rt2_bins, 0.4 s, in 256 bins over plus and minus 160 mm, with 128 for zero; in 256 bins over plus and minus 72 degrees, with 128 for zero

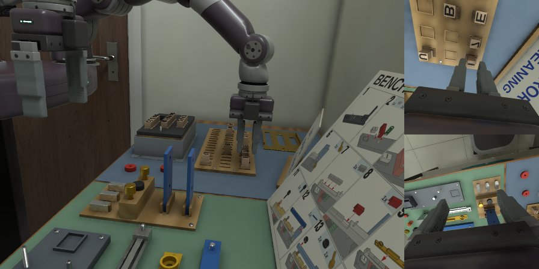R 281 -226 199, 0 0 -100, -1 100 0, 94. L 574 40 61, 0 0 -100, 100 1 0, 24. Base. Camera 551 -617 292, -12 95 -30, 99 15 5

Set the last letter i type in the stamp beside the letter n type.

0 128 128 128 128 128 128 0 128 129 121 128 128 128 190 128 128 128
